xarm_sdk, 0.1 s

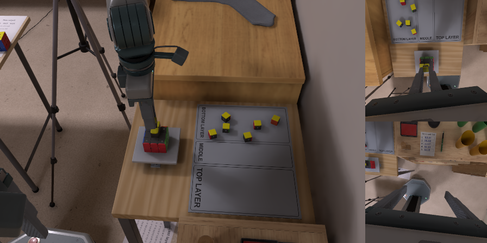R 422 -131 1196, 0 0 -100, 0 -100 0, 128. L 455 302 980, 1 0 -100, 19 -98 0, 17. Base. Camera 648 -196 1603, -14 62 -77, 98 17 -5
right.set_servo_cartesian([421.5, -131.2, 1196.3, 179.9, 0.1, 0.0])
right.set_gripper_position(850)
left.set_servo_cartesian([455.3, 301.7, 980.1, -179.9, -0.6, 11.0])
left.set_gripper_position(113)
base.move(0.0, 0.0, 0.0)

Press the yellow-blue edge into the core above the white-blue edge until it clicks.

right.set_servo_cartesian([421.9, -131.4, 1196.4, 179.9, 0.1, 0.0])
left.set_servo_cartesian([434.4, 297.3, 979.1, -180.0, -0.1, 4.7])
left.set_gripper_position(0)
base.move(0.1, 0.0, 0.0)
